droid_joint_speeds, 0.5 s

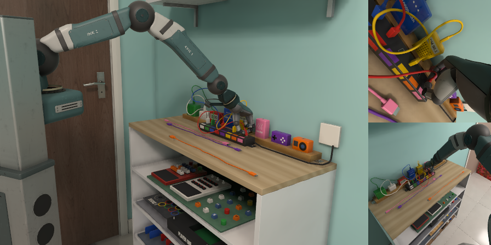R joints 51 62 74 3 -26, 511 -558 36, -13 -27 -96, 86 -50 3, 2, tips 18 34 107, 18 57 108, 7 44 67. Torso joints 712. Base. Camera -671 -816 376, 89 39 -24, 41 -91 1

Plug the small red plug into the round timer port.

[0.01, 0.00, 0.01, -0.02, -0.02, 1.00, 0.000, 0.000, 0.000, 0.000, 0.000, 0.000, 0.000, 0.000, 0.000, 0.000, 0.000, 0.000, 0.000]
